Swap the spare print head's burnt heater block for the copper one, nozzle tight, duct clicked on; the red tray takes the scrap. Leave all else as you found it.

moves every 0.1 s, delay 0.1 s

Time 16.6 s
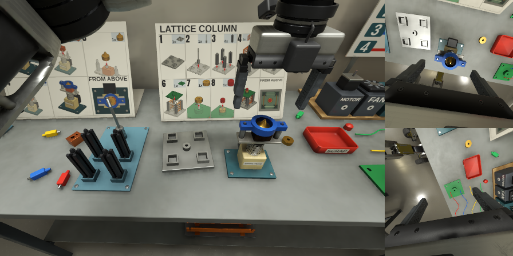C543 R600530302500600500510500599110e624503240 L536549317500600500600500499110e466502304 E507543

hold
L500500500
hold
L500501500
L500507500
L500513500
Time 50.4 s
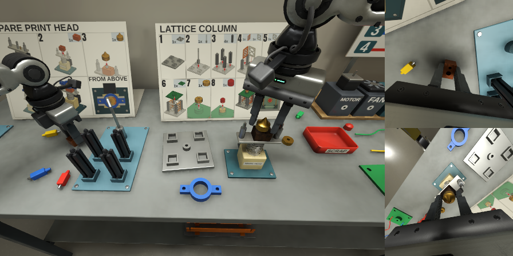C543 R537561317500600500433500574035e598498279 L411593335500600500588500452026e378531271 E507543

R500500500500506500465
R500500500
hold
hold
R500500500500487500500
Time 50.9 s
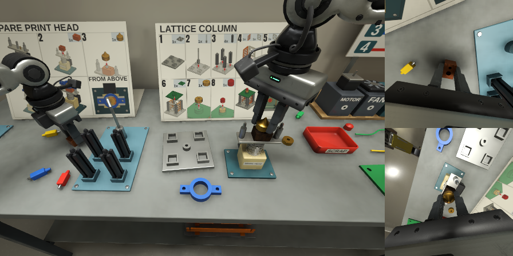C543 R537561317500600500437500578026e597498279 L411593335500600500588500452026e378531271 E507543

R500499500500464500500
R500499500500448500500e502507503
R500499499500442500500
R500498499500442500500
R500498499500442500500
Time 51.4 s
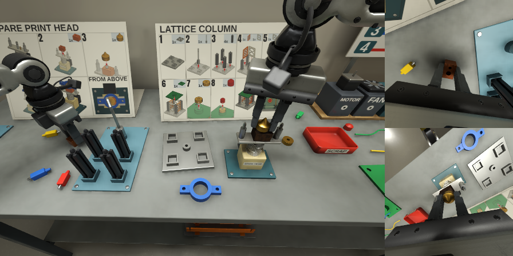C543 R536561317500600500401500512026e599502280 L411594335500600500588500452026e378531271 E507543

R500498499500441500500
R500498499500441500500e501506502
R500497499500442500500
R500497500500442500500
R501497500500441500500
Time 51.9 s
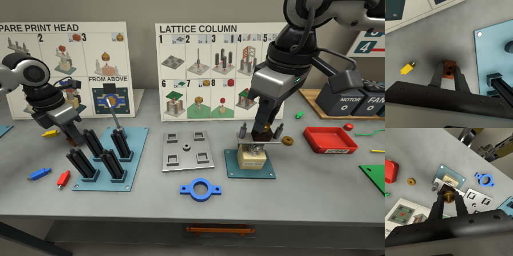C543 R536561317500600500451500413026e600507282 L411594335500600500588500452026e378531271 E507543

R501497500500441500500
R501497500500442500500e501505501
R501497500500442500500
R501497500500441500500
R501497500500441500500
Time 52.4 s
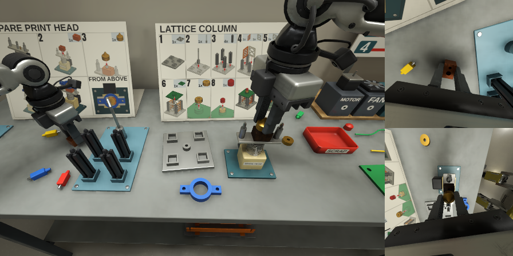C543 R536561317500600500554500416026e600512283 L411593335500600500588500452026e378531271 E507543

R501497500500442500500e500504501
R501498500500442500500
R501498500500441500500
R500498500500441500500
R500500500500442500500e499504502
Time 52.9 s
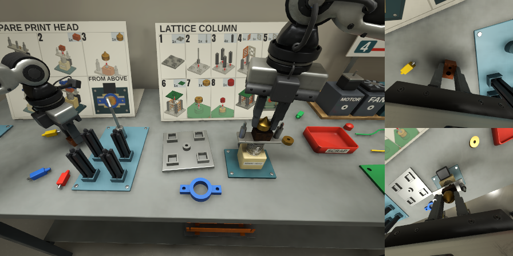C543 R537560317500600500600500498026e600515284 L411593335500600500588500452026e378531271 E507543

R500500500500442500500
R500498500500454500500
R500495500500477500500
R500490500
R499487500
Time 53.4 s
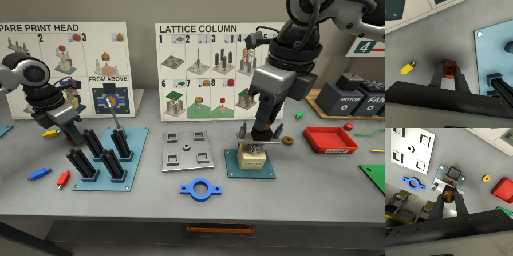C543 R537559317500600500576500565026e600516285 L411593335500600500588500452026e378531271 E507543

R499488500
hold
hold
hold
R505492498500501500500
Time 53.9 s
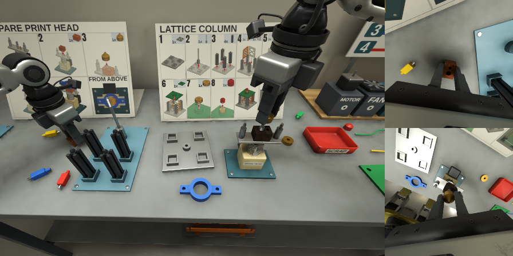C543 R536555317500600500576500565026e599515285 L411593335500600500588500452026e378531271 E507543

R514485496500504500500
R531484491500511500500
R547490486500518500500
R556499483500524500500e538504459
R556509483500527499500e536508456
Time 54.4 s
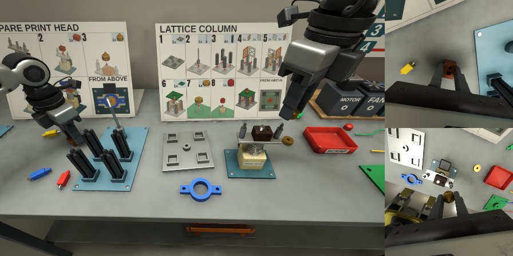C543 R552550312500600500587500549026e612515272 L411593335500600500588500452026e378531271 E507543

R547526485499528499500e530515460
R537542489499527500500
R523554493500522500500
R512559496500517500500
R504560498500510500500
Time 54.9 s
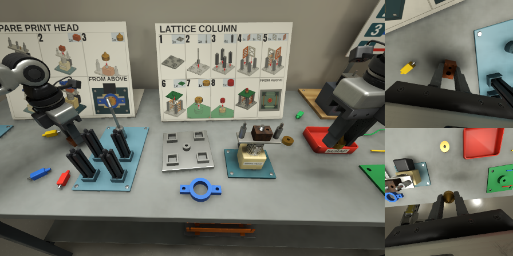C543 R572569306500600500600500505026e623525257 L411593335500600500588500452026e378531271 E507543

R501556500
R500544500
R500530500
R500518500
R500511500e499499502
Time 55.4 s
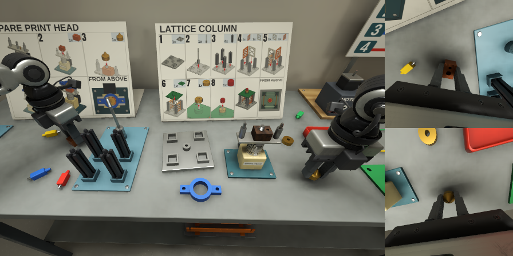C543 R572593306500600500600500499026e624532256 L411593335500600500588500452026e378531271 E507543

R500506500e500498500
hold
hold
hold
R500502500500500500514
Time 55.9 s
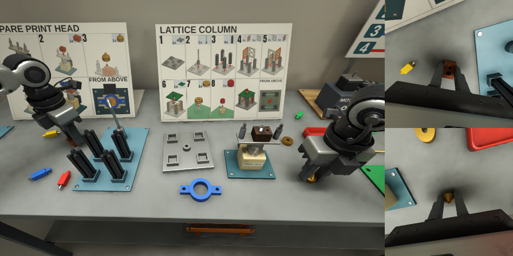C543 R572595306500600500600500499026e624532256 L411594335500600500588500452026e378531271 E507543

hold
hold
hold
R500498500
R500490500
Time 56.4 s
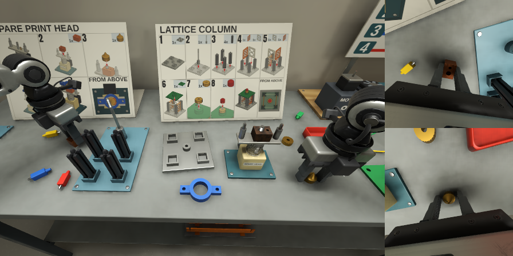C543 R572595306500600500600500499040e624532256 L411594335500600500588500452026e378531271 E507543

R500478500
R500461500
R500448501500502500500
R498441501500513500500
R495440502499526500500e494477509
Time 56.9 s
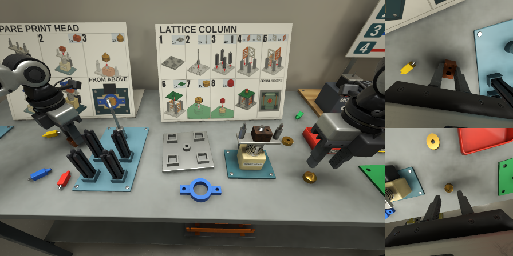C543 R572574306500600501600500491040e624526256 L411594335500600500588500452026e378531271 E507543

R488445504499537500500e490475515
R481453506500544500503e486476520
R472464508500547500500e482478525
R465475511500548500500e478478528
R459487513499549500500
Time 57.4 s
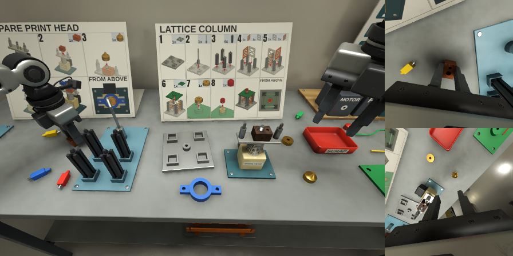C543 R560551310500600500564500423043e616513267 L411594335500600500588500452026e378531271 E507543

R455496514500547500500
R455503514500541500500
R459507513500533500500
R472510509500521500500
R485510505501511501500
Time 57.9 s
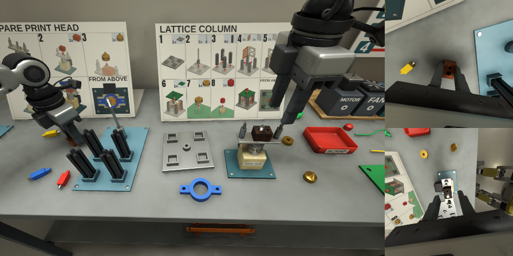C543 R539552316501600499503499400043e601508281 L411594335500600500588500452026e378531271 E507543

R494507502501505501500
hold
hold
hold
R500508500
R500516500e502504500
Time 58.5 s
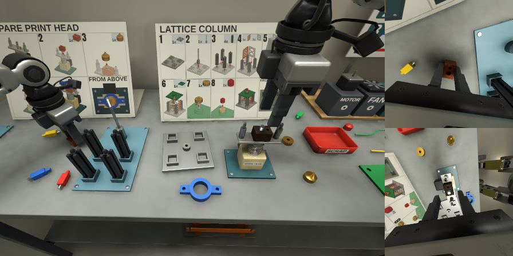C543 R537554317500600500499500400043e600509282 L411594335500600500588500452026e378531271 E507543

R500524500
R500526500
R500523500
R500515500
R500507500
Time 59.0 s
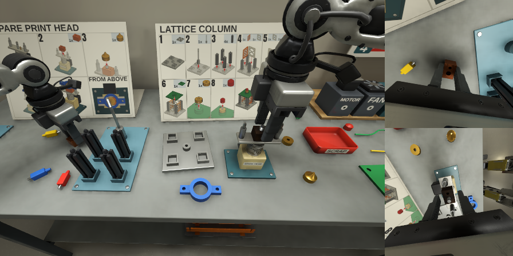C543 R537566317500600500499500400043e601513283 L411594335500600500588500452026e378531271 E507543

R500502500
hold
R500500500500500500460
R500500500500500500460
R500500500500500500460
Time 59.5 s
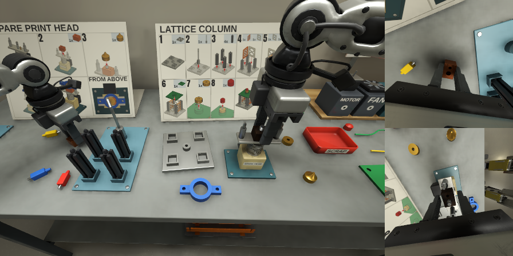C543 R537567317500600500499500400026e601514283 L411594335500600500588500452026e378531271 E507543

hold
hold
R500496500
R500491500
R500483500
R500478500
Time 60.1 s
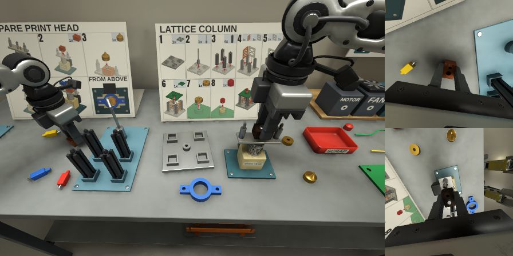C543 R537563317500600500499500400026e601512283 L411594335500600500588500452026e378531271 E507543

R500476500
R500480500
R500489500
R500496500
hold
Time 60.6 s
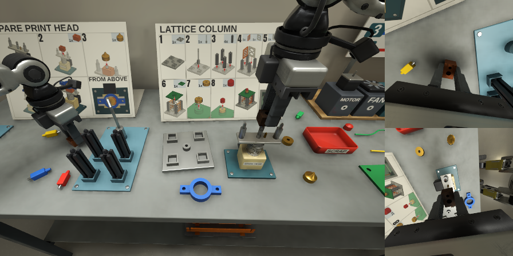C543 R537555317500600500499500400026e600509282 L411594335500600500588500452026e378531271 E507543

hold
R502491500500499500500
R506483502500497500500
R522481507500491500500
R540486511500485500500e518499483
R551491514500479500500
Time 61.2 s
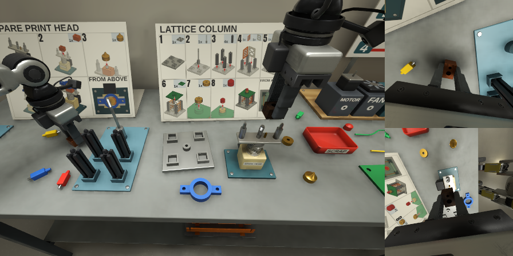C543 R547549319500600500512500401026e604508278 L411593335500600500588500452026e378531271 E507543

R554495515500474500500
R555498516500470500500
R555499516500468499500
R555502516500466499500
R554506516500466499500
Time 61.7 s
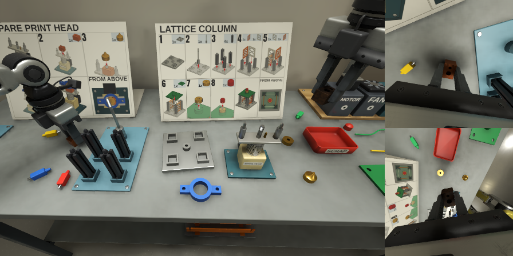C543 R576548328500600500562500421026e613513270 L411593335500600500588500452026e378531271 E507543

R552515515500467500500
R547525513501468500500
R536537510501471499500
R525547508501475499500e506515495
R514551505500482499500
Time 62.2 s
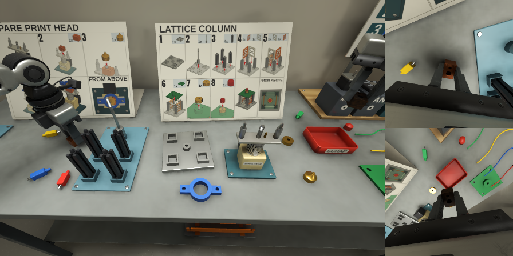C543 R596561334500600500592500461026e618521267 L411593335500600500588500452026e378531271 E507543

R506548502500488500500
R501536500500494500500
R500523500
R499511500
hold
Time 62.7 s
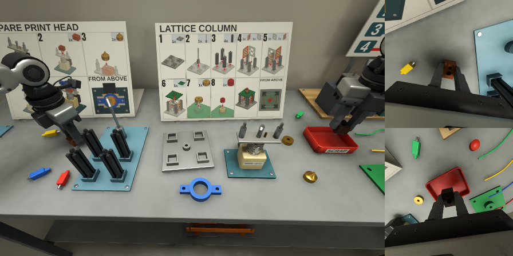C543 R599580335500600500597500475026e619527266 L411593335500600500588500452026e378531271 E507543

R500499500
hold
hold
hold
R500508501
R500517502
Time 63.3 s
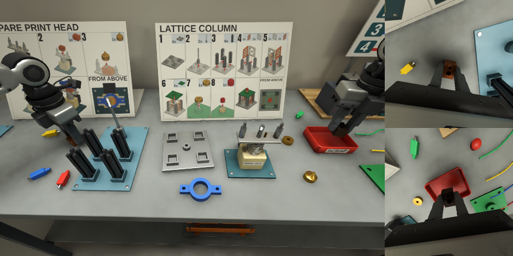C543 R599582335500600500597500475026e619527266 L411593335500600500588500452026e378531271 E507543

R500524501
R500524500
R500519499
R500512500
R500505500
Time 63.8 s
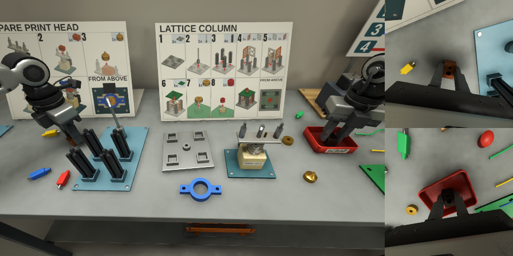C543 R599592336500600500597500475026e618531266 L411593335500600500588500452026e378531271 E507543

hold
hold
R500502500500500500512 L500490500
R500501500 L500478500
R500492500 L500461501e500489499
R500479500 L501449500e502485502
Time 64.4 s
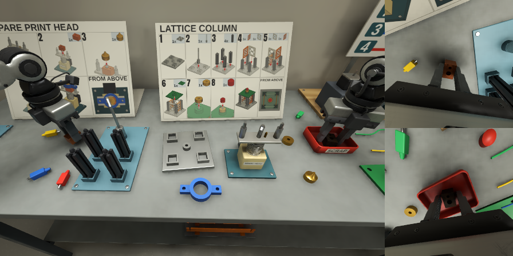C543 R599592336500600500597500475038e618531266 L411587335500600500588500452026e378529271 E507543

R500464500 L502442500500502500500
R501453499 L504442499500505500500
R500444499500498500500 L509442499500507500500
R500442496500497500504 L516444497500508500500
R500443491500497500500e499477497 L528450496500510500500
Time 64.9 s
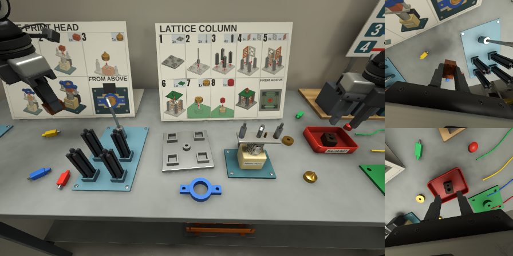C543 R599569335500600500597500477038e618523266 L414557335500600500584500445026e381521275 E507543

R501447483499496500500 L539458494499511500500
R502463469499496500500 L549472492499512501500e519478520
R503480459500496500500 L555484491500513500500e520477518
R503492462 L558493491500513500500e522481519
R502498474 L559498491500514500500e525487522
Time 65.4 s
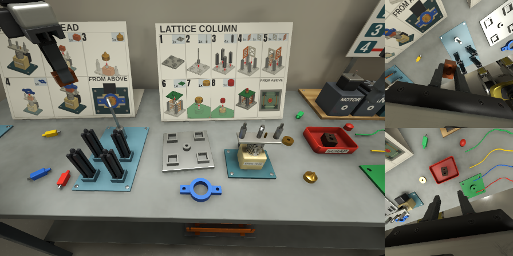C543 R600549321500600501599500483042e623518255 L438541331500600500570500428026e391510285 E507543

R500501488 L559501491500515499500e529490524
R500501496 L559500491500515499500e532491524
L559499490500515499500e536489523
L559500491500515500500e540489522
L559500491500515500500e543490520
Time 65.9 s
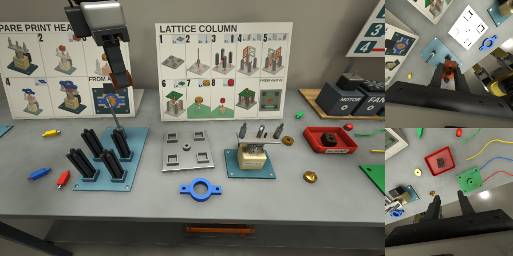C543 R601549316500600500599500483042e624519252 L470541327500600500548500412026e409504298 E507543

L559500491500515499500e546492518
L559499491500514499500e548494515
L559499490500514499500e551494512
L559500490500513500500e552495508
L559500491500513500500e554497505
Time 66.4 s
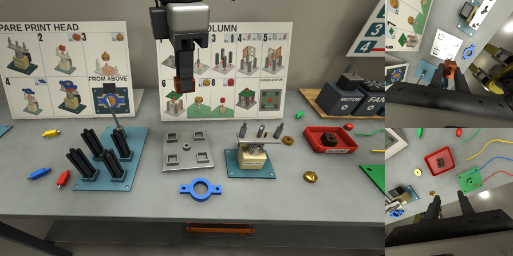C543 R601549316500600500599500483042e624518252 L501540322500600500522500403026e436501306 E507543

L559502491500512499500e555499501
L558506491501510499500e554501497
L553515492501509500500e550507495
L547523493500508500500e544513495
L530528496500505499500e526513498
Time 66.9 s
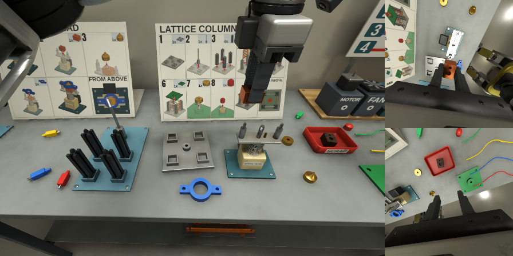C543 R601549316500600500599500483042e624519252 L532545317499600500503500400026e464503305 E507543

L514527498501502499500
L503520500501501499500
R500499500500499500500 L500514501
R500500500
hold
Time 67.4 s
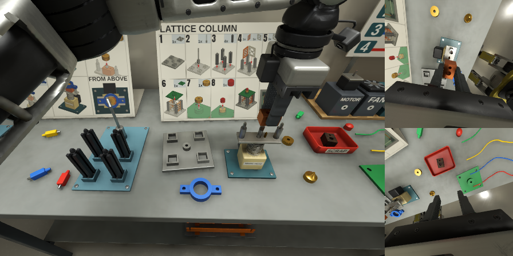C543 R601549316500600500599500484042e624519252 L538556316500600500499500400026e466508306 E507543

hold
L500500500
hold
L500501500
L500502500
L499504500
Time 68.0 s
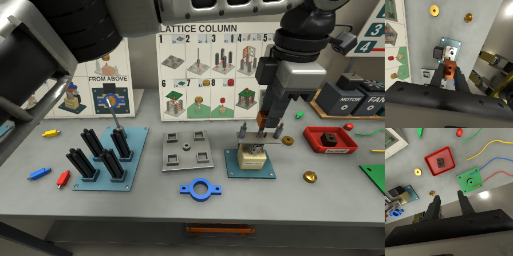C543 R601549316500600500599500484042e624519252 L538557317500600500499500400026e466508306 E507543

L499506500
L500506500
L500506500
L500504500
hold
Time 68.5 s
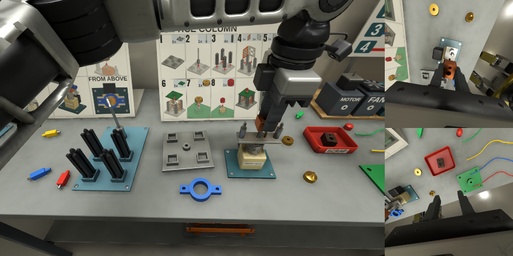C543 R601549316500600500599500484042e624519252 L537560317500600500499500400026e466509307 E507543

hold
L500505500
L500511500
L500514500
L500513500
